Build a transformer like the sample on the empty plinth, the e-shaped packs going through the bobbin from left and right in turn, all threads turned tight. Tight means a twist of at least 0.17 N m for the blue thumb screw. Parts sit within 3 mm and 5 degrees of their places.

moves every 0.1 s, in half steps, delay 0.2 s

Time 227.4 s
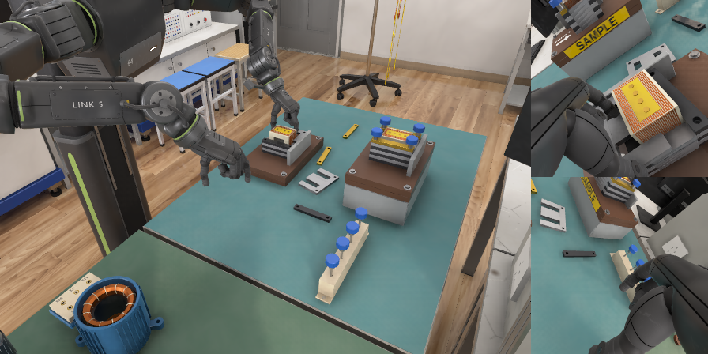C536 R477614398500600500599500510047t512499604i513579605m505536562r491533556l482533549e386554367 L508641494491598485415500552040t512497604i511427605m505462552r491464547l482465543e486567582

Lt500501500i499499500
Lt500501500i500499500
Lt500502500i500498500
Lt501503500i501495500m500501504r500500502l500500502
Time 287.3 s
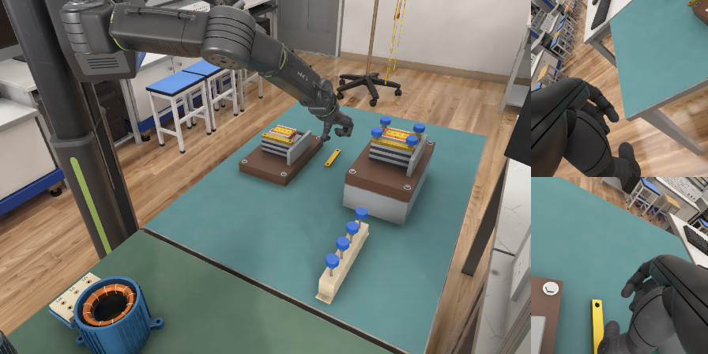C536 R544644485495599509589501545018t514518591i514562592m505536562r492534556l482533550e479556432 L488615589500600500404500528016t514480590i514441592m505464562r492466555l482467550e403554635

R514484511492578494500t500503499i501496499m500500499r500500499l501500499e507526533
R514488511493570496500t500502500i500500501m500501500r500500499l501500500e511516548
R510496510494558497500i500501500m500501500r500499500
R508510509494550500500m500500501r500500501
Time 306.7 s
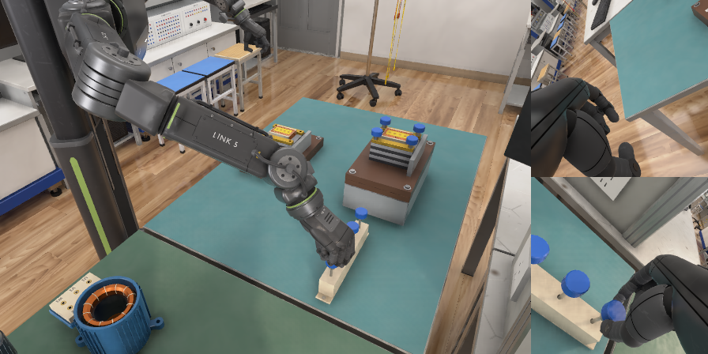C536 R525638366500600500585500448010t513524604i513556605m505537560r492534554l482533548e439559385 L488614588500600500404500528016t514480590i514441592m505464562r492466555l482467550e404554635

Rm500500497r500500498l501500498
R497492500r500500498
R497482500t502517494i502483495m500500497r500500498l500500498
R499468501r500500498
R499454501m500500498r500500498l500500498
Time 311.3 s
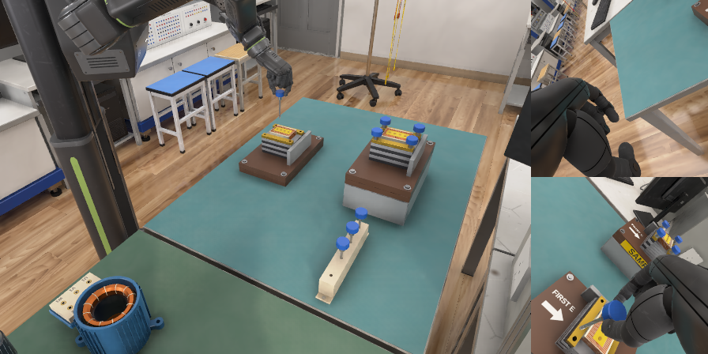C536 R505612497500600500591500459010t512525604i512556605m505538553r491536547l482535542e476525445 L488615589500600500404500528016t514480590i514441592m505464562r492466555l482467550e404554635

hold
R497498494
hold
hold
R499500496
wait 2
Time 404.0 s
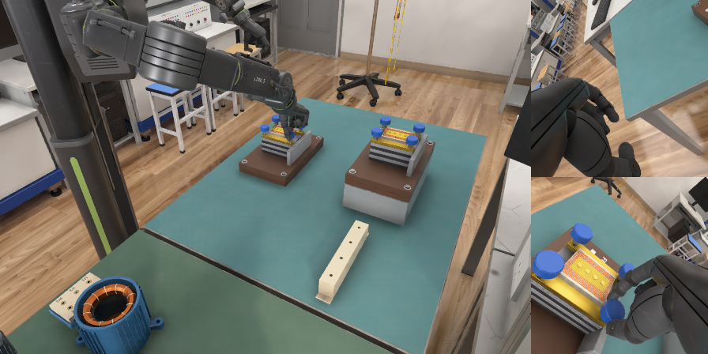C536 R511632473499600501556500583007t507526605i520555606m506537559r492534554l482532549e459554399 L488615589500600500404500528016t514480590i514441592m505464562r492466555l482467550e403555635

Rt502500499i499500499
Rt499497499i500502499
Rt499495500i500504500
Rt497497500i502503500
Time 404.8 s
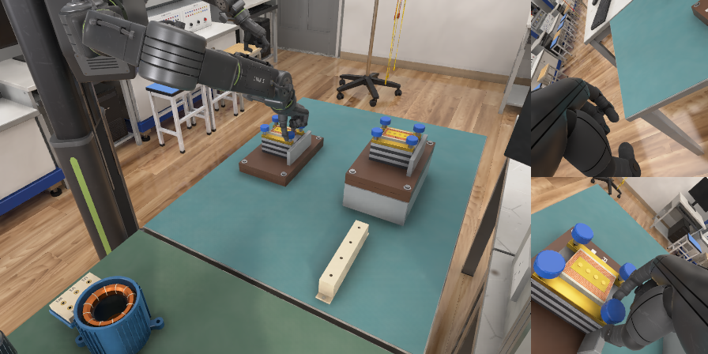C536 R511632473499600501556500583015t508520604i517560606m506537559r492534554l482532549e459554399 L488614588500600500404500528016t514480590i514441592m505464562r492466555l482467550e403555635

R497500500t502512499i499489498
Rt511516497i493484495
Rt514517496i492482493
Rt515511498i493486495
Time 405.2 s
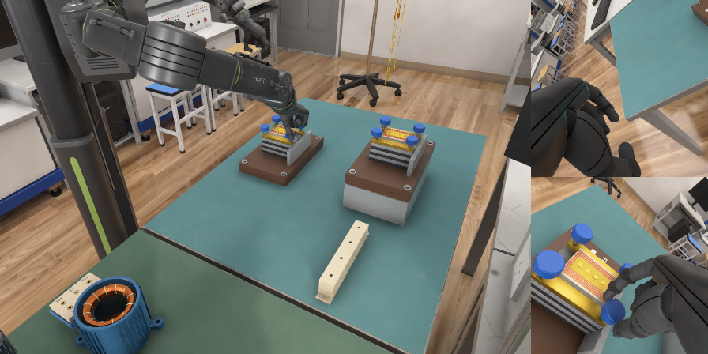C536 R511632473499600501556500583002t500530604i526552605m506537559r492534554l482532549e459554399 L488615589500600500404500528016t514480590i514441592m505464562r492466555l482467550e403555635

Rt515511498i493486495
Rt515512496i493485494
Rt514514495i493484493
Rt514516494
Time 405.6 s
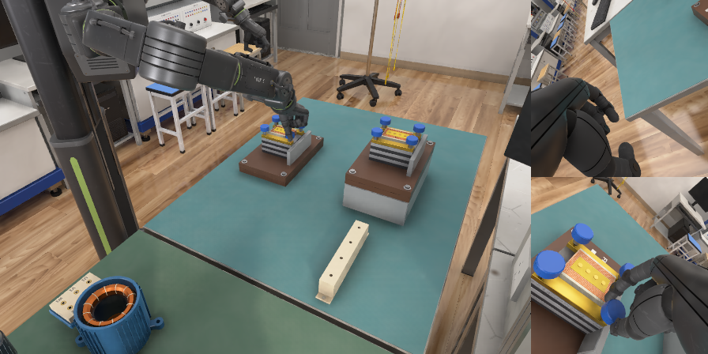C536 R511632473499600501556500583004t503528605i523552606m506537559r492534554l482532549e459554399 L488615589500600500404500528016t514480590i514441592m505464562r492466555l482467550e403555635

Rt513517494
Rt511519493i497482493
Rt510520492
hold
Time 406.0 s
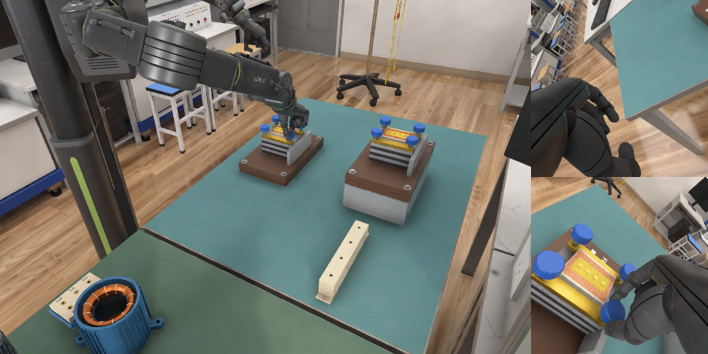C536 R511632473499600501556500583008t508525605i517555606m506537559r492534554l482532549e460554400 L488615589500600500404500528016t514480590i514441592m505464562r492466555l482467550e403555635

Rt501498499i499501500
Rt499495500i499504500
Rt498495500i501504500
Rt494497500i505502500
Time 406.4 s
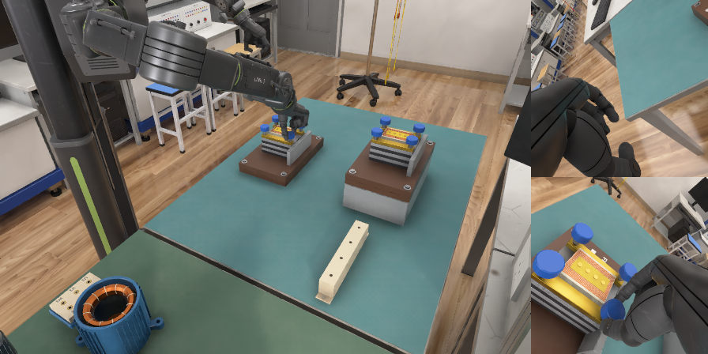C536 R511632473499600501556500583011t514523604i512557606m506537559r492534554l482532549e459555399 L488615588500600500404500528016t514480590i514441592m505464562r492466555l482467550e403555635

Rt489501500i510498500
Rt487505500i513495500
Rt490508500i510493500
Rt498510500i502491499
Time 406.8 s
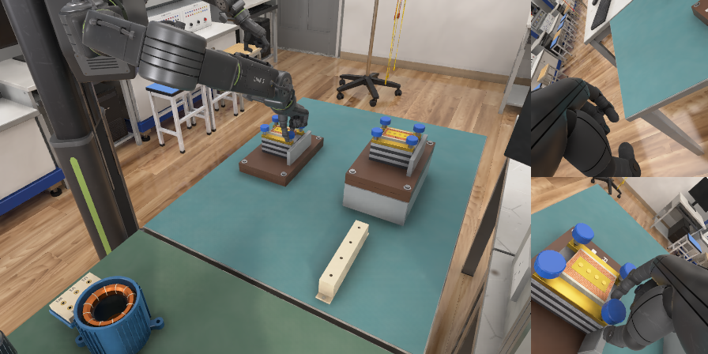C536 R511632473499600501556500583015t505521604i520559606m506537559r492534554l482532549e459555399 L488614588500600500404500528016t514480590i514441592m505464562r492466555l482467550e403555635

Rt508515498i495486496
Rt513517497i491482494
Rt516511498i493486495
hold
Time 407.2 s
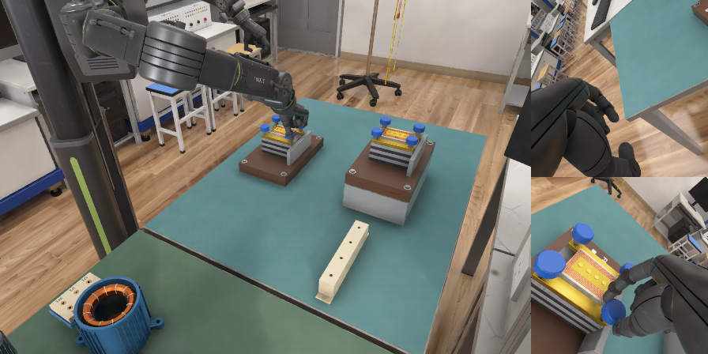C536 R511632473499600501556500583001t500530604i525551605m506537559r492534554l482532549e459555399 L488615589500600500404500528016t514480590i514441592m505464562r492466555l482467550e403555635

Rt515512496i494486494
Rt514514495i494485493
Rt514516494i494484493
Rt513517494i494483493
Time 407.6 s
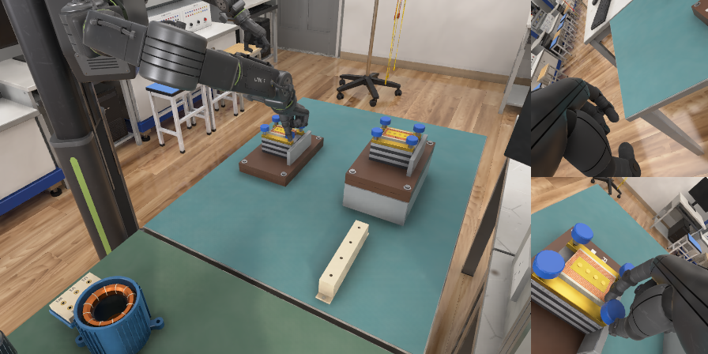C536 R511632473499600501556500583005t504527605i522553606m506537559r492534554l482532549e460554400 L488615589500600500404500528016t514480590i514441592m505464562r492466555l482467550e403555635

Rt512518493
hold
Rt509520492
Rt502499499i498500500
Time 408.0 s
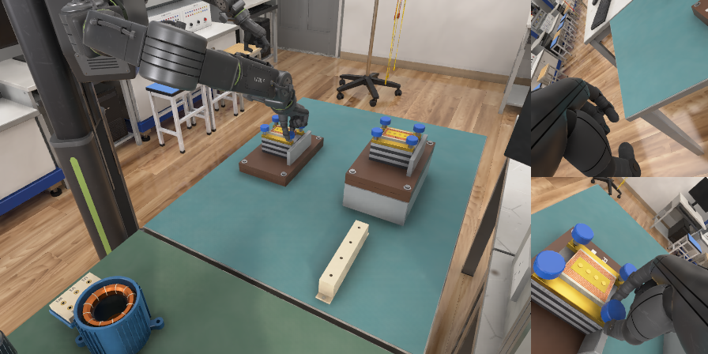C536 R511632473499600501556500583009t510525605i515556606m506537559r492534554l482532549e460555400 L488615589500600500404500528016t514480590i514441592m505464562r492466555l482467550e403555635

Rt501496500i498503500
Rt500496500i498504500
Rt497497500i502502500
Rt492500500i508500500
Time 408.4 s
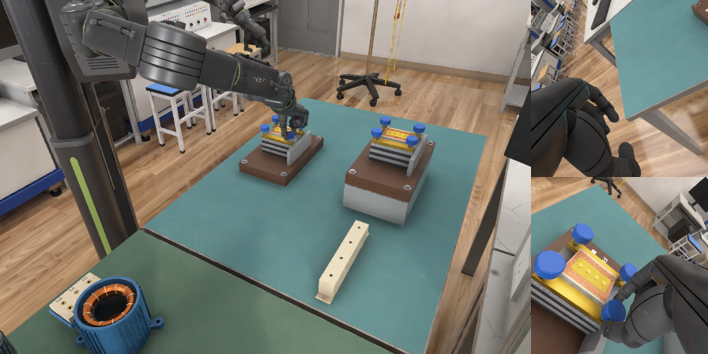C536 R511632473499600501556500583013t512522604i513559606m506537559r492534554l482532549e459555399 L488614589500600500404500528016t514480590i514441592m505464562r492466555l482467550e403555635

Rt487504500i512496500
Rt487506500i512494500
Rt494508499i506492499
Rt505513499i498488498
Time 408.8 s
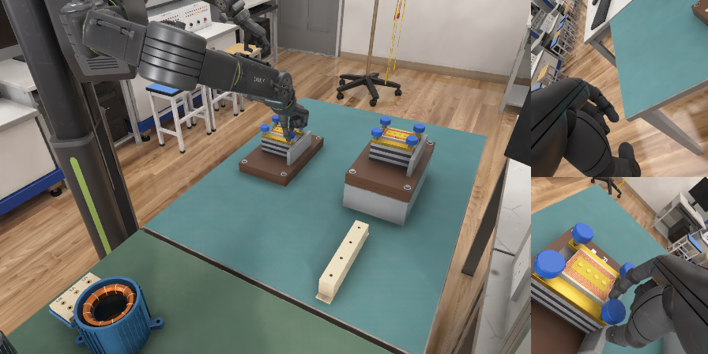C536 R511632473499600501556500583012t502522605i522558606m506537559r492534554l482532549e459555399 L488615588500600500404500528016t514480590i514441592m505464562r492466555l482467550e403555635

Rt513517497i492483495
Rt513517496i491483493
Rt515511498i493486495
Rt515512497i494486494
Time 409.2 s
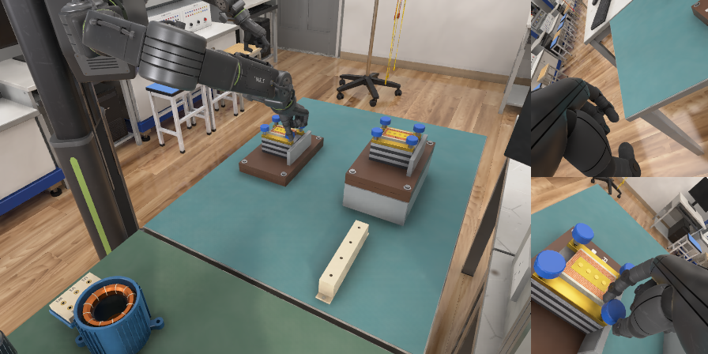C536 R511632473499600501556500583001t501530604i524551606m506537559r492534554l482532549e459554399 L488615588500600500404500528016t514480590i514441592m505464562r492466555l482467550e403555635

Rt515513496
Rt514515495
Rt513517494i495483493
Rt512518493
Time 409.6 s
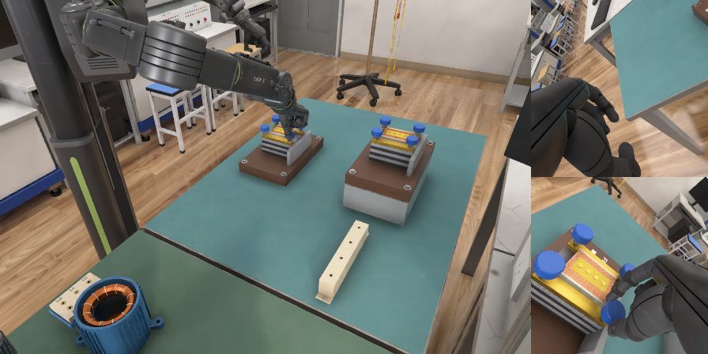C536 R511632473499600501556500583006t505526605i521553606m506537559r492534554l482532549e460554400 L488615589500600500404500528016t514480590i514441592m505464562r492466555l482467550e403555635

hold
Rt510520492i498481493
hold
Rt502498499i495502499
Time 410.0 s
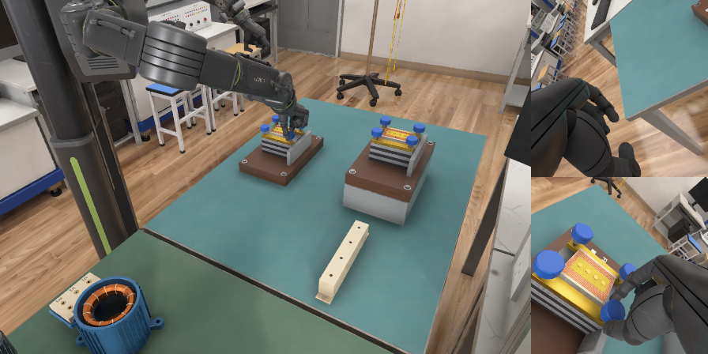C536 R511632473499600501556500583008t510525605i517555606m506537559r492534554l482532549e460555400 L488615589500600500404500528016t514480590i514441592m505464562r492466555l482467550e403555635

Rt501495499i496505499
Rt499495500i499504500
Rt494498500i505501500
Rt489502500i511497500
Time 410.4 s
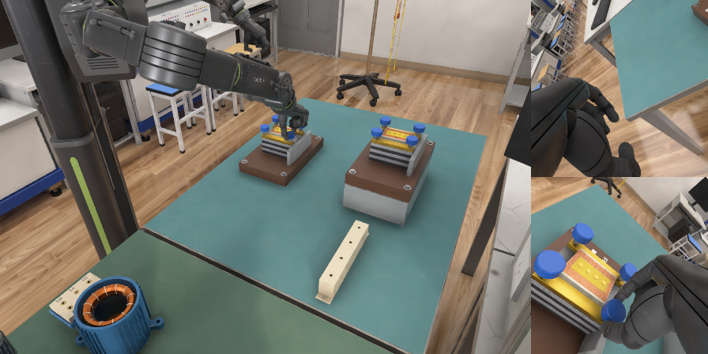C536 R511632473499600501556500583013t512522604i513559606m506537559r492534554l482532549e459555399 L488614589500600500404500528016t514480590i514441592m505464562r492466555l482467550e403555635

Rt487506500i513494500
Rt491507500i509493500
Rt500510500i501490499
Rt509515498i493485496
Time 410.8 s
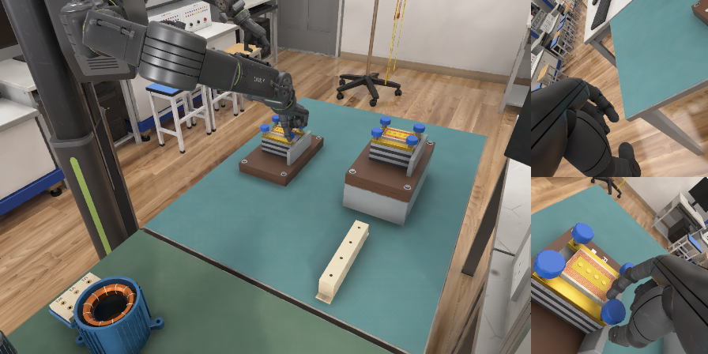C536 R511632473499600501556500583012t502522604i523557606m506537559r492534554l482532549e459555399 L488615588500600500404500528016t514480590i514441592m505464562r492466555l482467550e403555635

Rt514518496i491482493
Rt515511498i493486495
Rt515511498
Rt515512497i493486494
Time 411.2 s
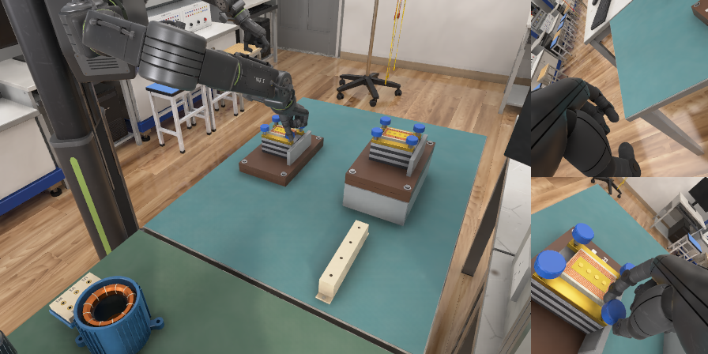C536 R511632473499600501556500583001t501530604i524551606m506537559r492534554l482532549e459555399 L488614589500600500404500528016t514480590i514441592m505464562r492466555l482467550e403555635

Rt514514495i493485493
Rt514516494i494484493
hold
Rt511519493i497482493
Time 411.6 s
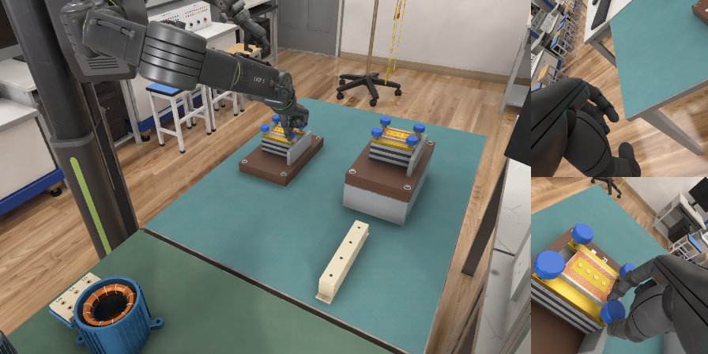C536 R511632473499600501556500583007t506526605i520554606m506537559r492534554l482532549e460554399 L488615589500600500404500528016t514480590i514441592m505464562r492466555l482467550e403555635

Ri497481493
Rt509520492
Rt502499499i497501499
Rt500496499i499504499
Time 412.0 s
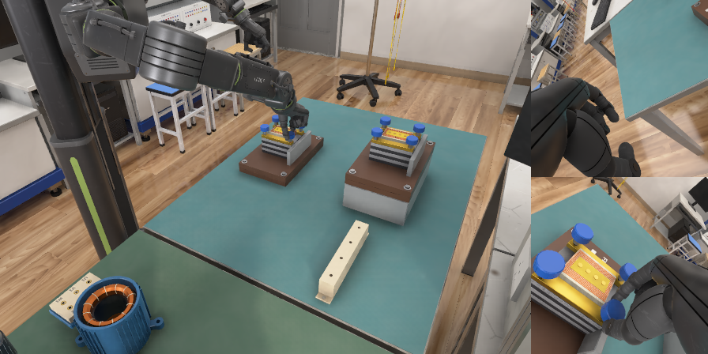C536 R511632473499600501556500583009t512525605i514556606m506537559r492534554l482532549e460554399 L488615589500600500404500528016t514480590i514441592m505464562r492466555l482467550e403555635

Rt499495500i500504500
Rt496497500i504502500
Rt490500500i509499500
Rt487505500i513495500
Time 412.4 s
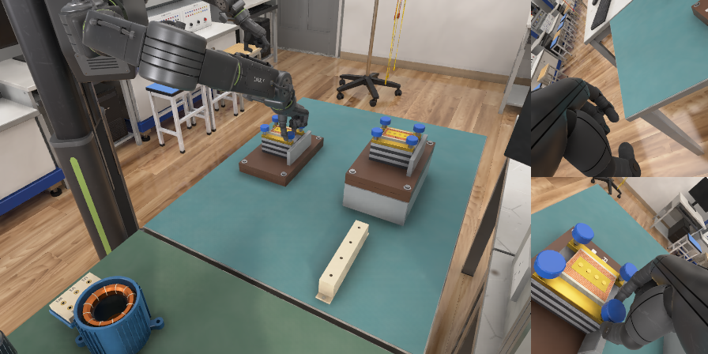C536 R511632473499600501556500583014t513522604i512560605m506537559r492534554l482532549e459555399 L488614589500600500404500528016t514480590i514441592m505464562r492466555l482467550e403555635

Rt488507500i511494500
Rt496509500i504492500
Rt506513498i496487497
Rt513517497i491482495
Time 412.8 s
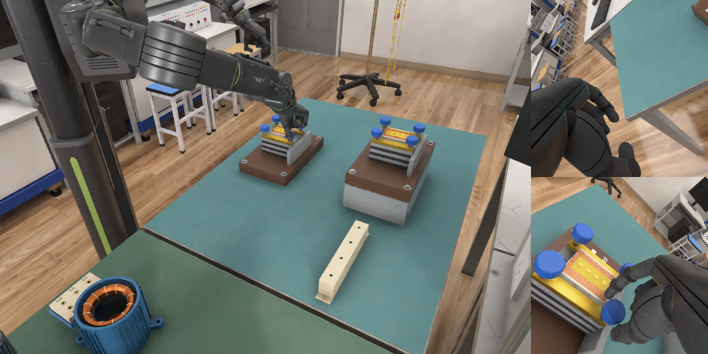C536 R511632473499600501556500583008t498525605i527555606m506537559r492534554l482532549e459555399 L488615589500600500404500528016t514480590i514441592m505464562r492466555l482467550e403555635

Rt516511498i493485495
Rt515511498i493486495
Rt515512497i494486494
Rt514514495i494485493
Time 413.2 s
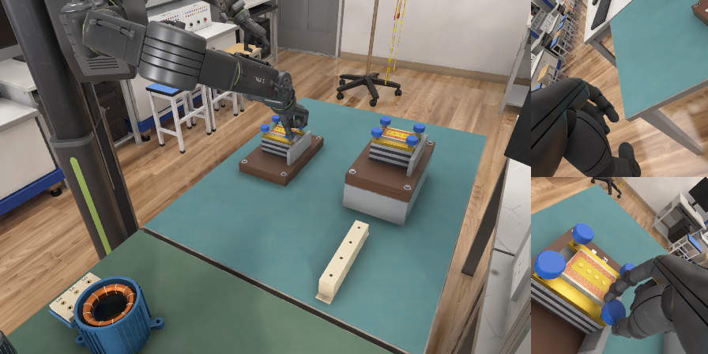C536 R511632473499600501556500583003t502529605i524551606m506537559r492534554l482532549e459555399 L488615589500600500404500528016t514480590i514441592m505464562r492466555l482467550e403555635

Rt513516494i494484493
Ri494483493
Rt512518493
hold
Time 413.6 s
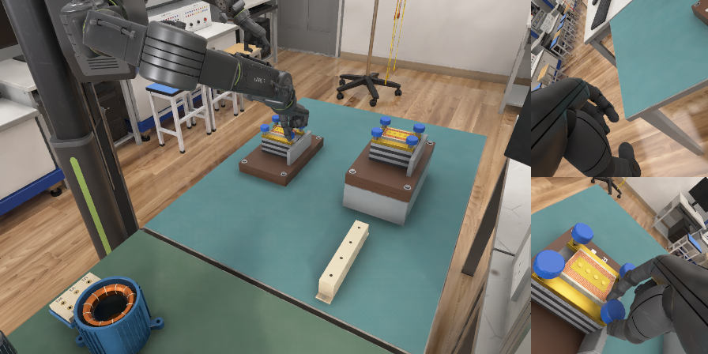C536 R511632473499600501556500583007t507526605i520554606m506537559r492534554l482532549e460555400 L488615589500600500404500528016t514480590i514441592m505464562r492466555l482467550e403555635

Ri499481493
Rt502500499i497500499
Rt501497499i498503499
Rt499495500i500504500
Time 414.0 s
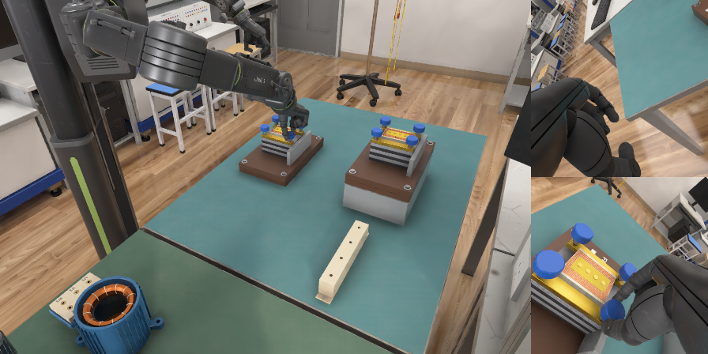C536 R511632473499600501556500583009t513524605i513556606m506537559r492534554l482532549e460555400 L488615589500600500404500528016t514480590i514441592m505464562r492466555l482467550e403555635

Rt497497500i502502500
Rt492499500i507500500
Rt488503500i512497500
Rt487506500i512494500
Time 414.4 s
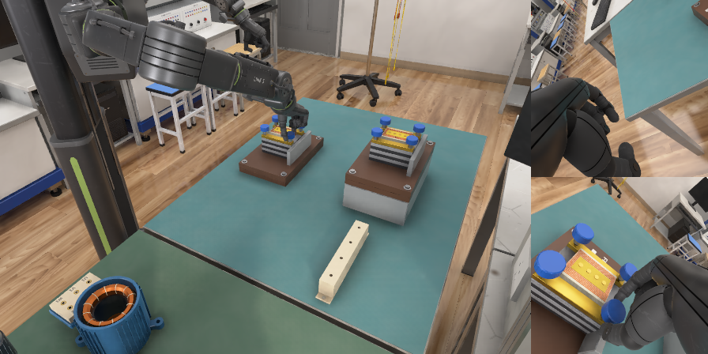C536 R511632473499600501556500583015t511520604i514560606m506537559r492534554l482532549e459555399 L488614589500600500404500528016t514480590i514441592m505464562r492466555l482467550e403555635

Rt493508500i507493500
Rt502512499i499489498
Rt511516498i493484496
Rt514517496i492482494
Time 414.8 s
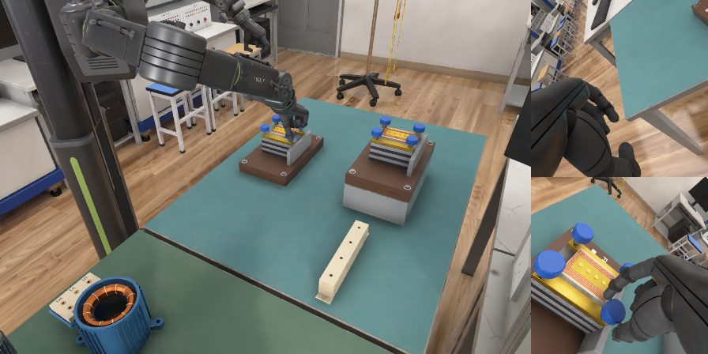C536 R511632473499600501556500583006t498526604i527553606m506537559r492534554l482532549e459554399 L488615588500600500404500528016t514480590i514441592m505464562r492466555l482467550e403555635

Rt515511498i493486495
Rt515511497
R497500500t515512496i492486493
Rt514514495
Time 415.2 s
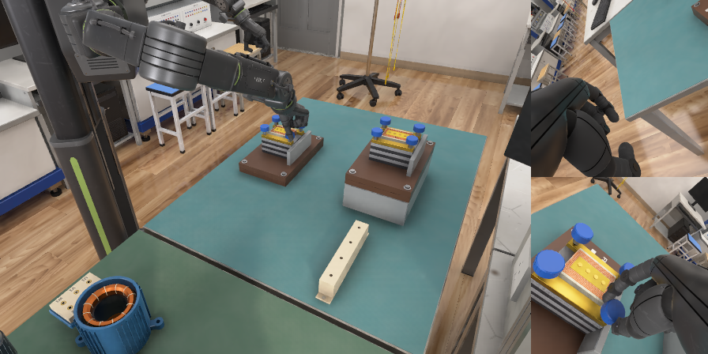C536 R511632473499600501556500583002t502529604i525551606m506537559r492534554l482532549e459554399 L488615588500600500404500528016t514480590i514441592m505464562r492466555l482467550e403555635

Rt514516494i494484493
Ri495483493
Rt512518493
Ri497481493
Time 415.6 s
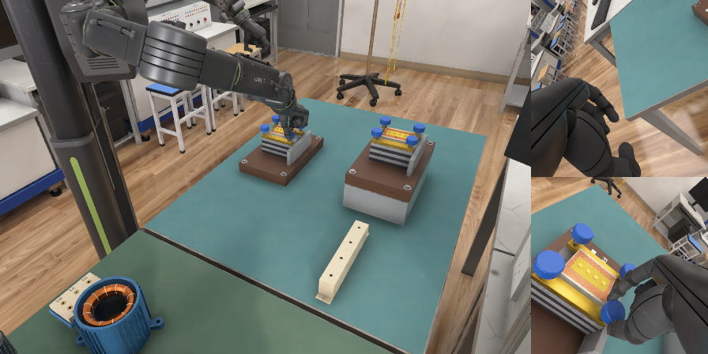C536 R511632473499600501556500583007t506526604i520554606m506537559r492534554l482532549e460555400 L488615589500600500404500528016t514480590i514441592m505464562r492466555l482467550e403555635

Rt510520492
Rt503498500i497502500
Rt501496500i499504500
Rt499496500i500504500
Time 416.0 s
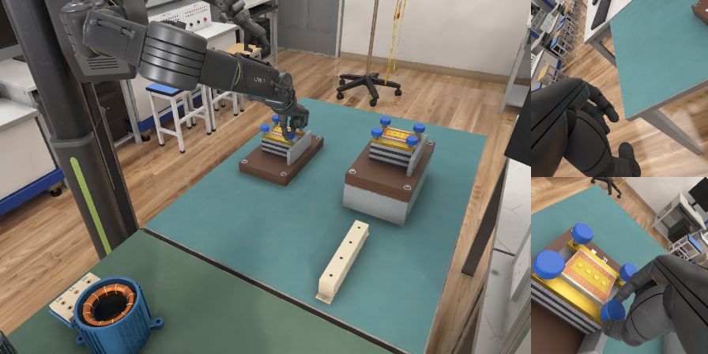C536 R511632473499600501556500583009t513524605i513556606m506537559r492534554l482532549e460555400 L488615589500600500404500528016t514480590i514441592m505464562r492466555l482467550e403555635

Rt494497500i504502500
Rt489501500i510498500
Rt487505500i513495500
Rt490507499i510493499
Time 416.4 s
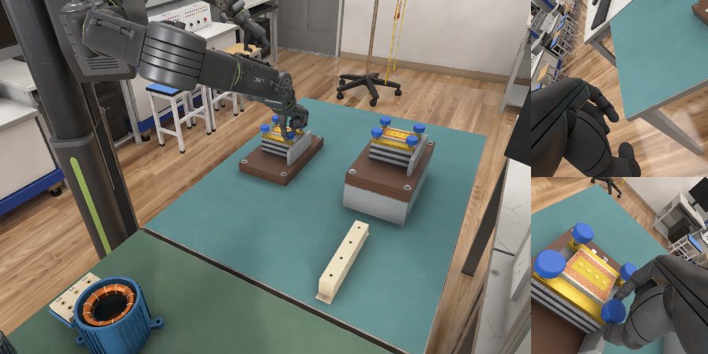C536 R511632473499600501556500583016t509520605i515560606m506537559r492534554l482532549e459555399 L488614588500600500404500528016t514480590i514441592m505464562r492466555l482467550e403555635

Rt498510500i502491499
Rt508514499i495486497
Rt513518496i491482494
Rt516512498i493486495
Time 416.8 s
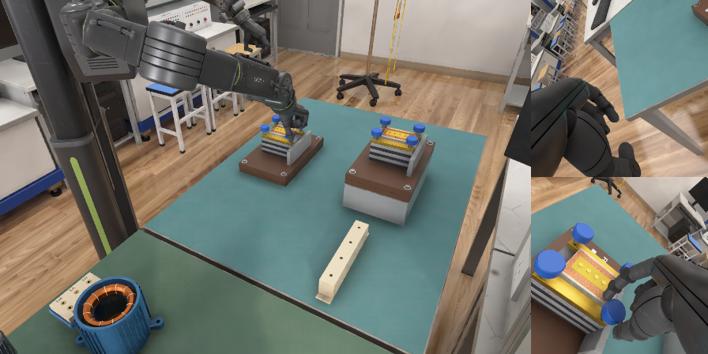C536 R511632473499600501556500583003t499528605i526552605m506537559r492534554l482532549e460555400 L488615588500600500404500528016t514480590i514441592m505464562r492466555l482467550e403555635

Ri493486495
Rt515512497i494486494
Rt514514495i493485493
Rt513516494
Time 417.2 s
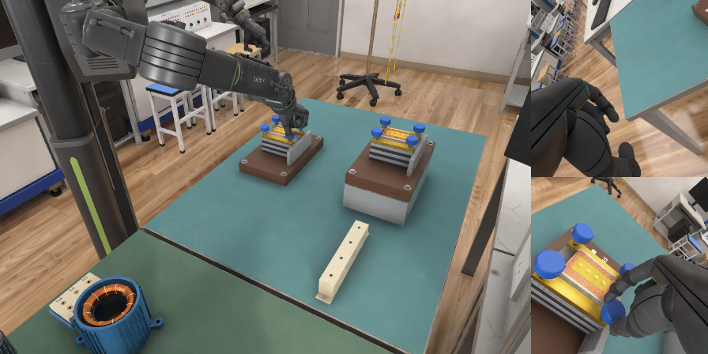C536 R511632473499600501556500583004t503528605i523552606m506537559r492534554l482532549e460555400 L488615589500600500404500528016t514480590i514441592m505464562r492466555l482467550e403555635

Rt513517493
Rt511519492i496482493
hold
hold
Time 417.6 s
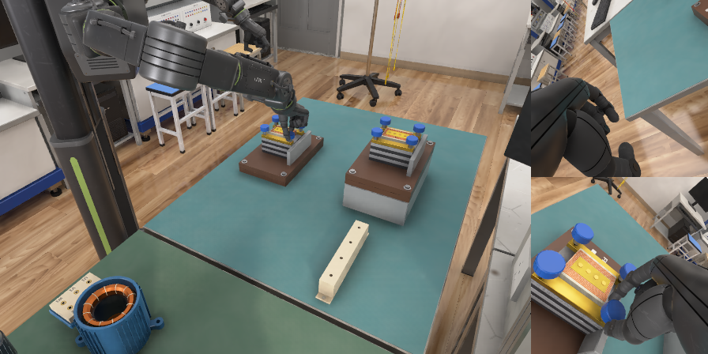C536 R511632473499600501556500583008t509525605i518555606m506537559r492534554l482532549e460555400 L488615589500600500404500528016t514480590i514441592m505464562r492466555l482467550e403555635

Rt500500499i499500500
Rt499497499i500503500
Rt498495500i500504500
Rt496497500i503503500
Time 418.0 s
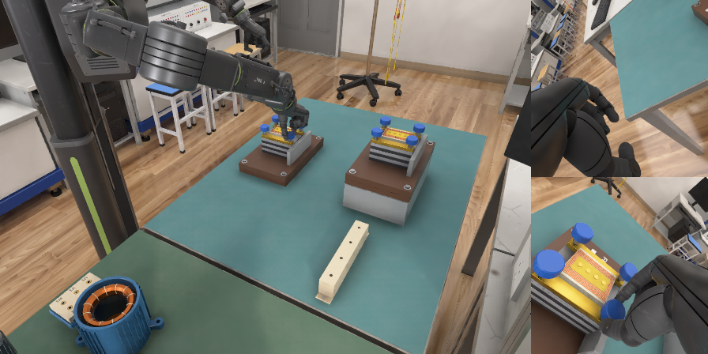C536 R511633473499600501556500583011t514523604i512557606m506537559r492534554l482532549e460555400 L488615589500600500404500528016t514480590i514441592m505464562r492466555l482467550e403555635

Rt491500500i508500500
Rt487504500i512496500
Rt487506500i512493500
Rt494508500i506492499
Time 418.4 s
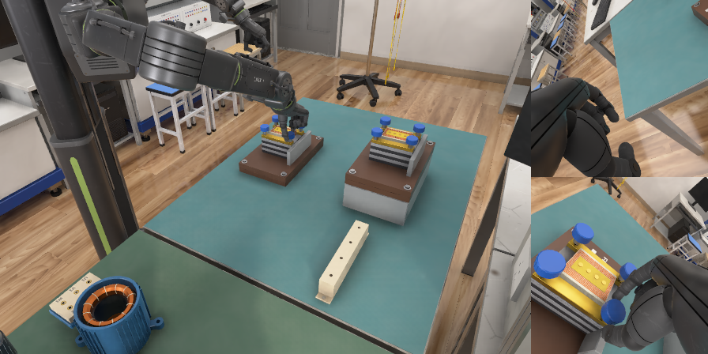C536 R511632473499600501556500583015t507521604i518560606m506537559r492534554l482532549e460555400 L488614588500600500404500528016t514480590i514441592m505464562r492466555l482467550e403555635

Rt505513499i498488498
Rt513517497i492483495
Rt513517496i491483493
Rt515511498i493486495
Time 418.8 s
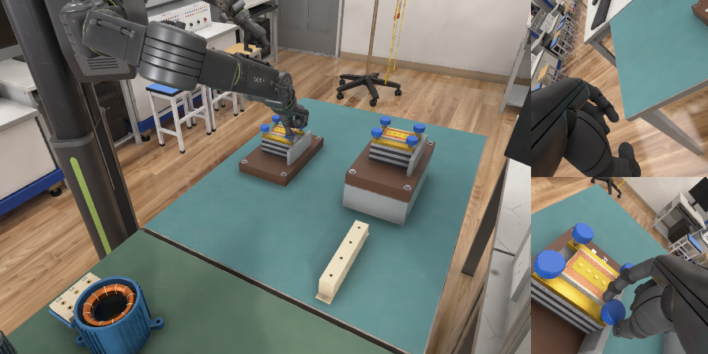C536 R511632473499600501556500583001t500530604i526551605m506537559r492534554l482532549e460555400 L488615589500600500404500528016t514480590i514441592m505464562r492466555l482467550e403555635

Rt515512497
Ri495486494
Rt515515495i494485493
Rt514516494i493484493
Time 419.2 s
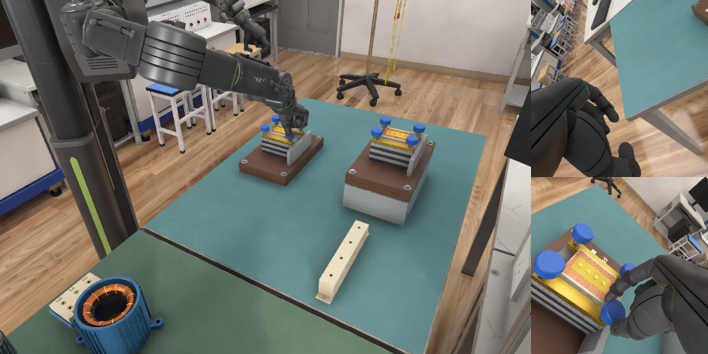C536 R511632473499600501556500583004t503528605i523552606m506537559r492534554l482532549e460555400 L488615589500600500404500528016t514480590i514441592m505464562r492466555l482467550e403555635

Rt513517493
Rt512518493
Rt510520492i499481493
hold
